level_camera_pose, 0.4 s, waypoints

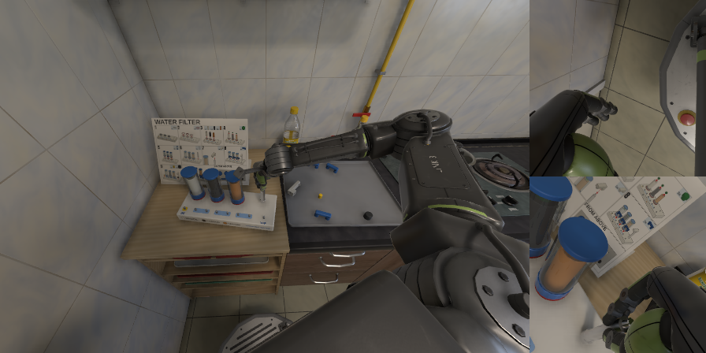R -13 483 433, 1 100 -1, -34 1 94, 7, tips 16 36 124, 24 51 125, 7 64 126, -10 40 66, -22 39 59. L -236 956 -185, 54 61 -59, 69 -71 -10, 96, tips 15 12 123, 21 -106 124, 4 -106 125, -13 -107 122, -28 -104 102. Base. Head -25 45. Camera 1449, 0 71 71, 100 0 0
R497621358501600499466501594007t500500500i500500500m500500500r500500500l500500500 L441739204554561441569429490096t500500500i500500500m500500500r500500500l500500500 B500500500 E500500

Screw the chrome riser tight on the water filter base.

R496620359501600500548500587000t501518494i498495497m499488495r500500495l501501497 E501500
